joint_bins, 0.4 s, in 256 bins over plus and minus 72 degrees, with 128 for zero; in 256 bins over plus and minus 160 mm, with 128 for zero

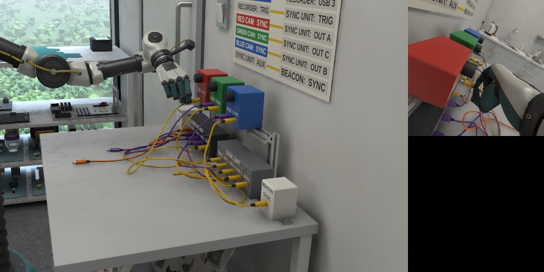R joints 60 15 44 -45 -88 92, 619 -526 146, 17 -32 -93, -23 -93 27, 0, tips 17 40 106, 19 54 108, 6 45 63, -10 43 56, -22 42 51. Torso joints 292. Base. Camera -37 -1670 494, 50 81 -31, 85 -52 3

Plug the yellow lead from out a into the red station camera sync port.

130 127 127 127 127 127 0 128 128 128 128 128 128 128 128 128 128 128 128 128 128 128 128 128 128 128
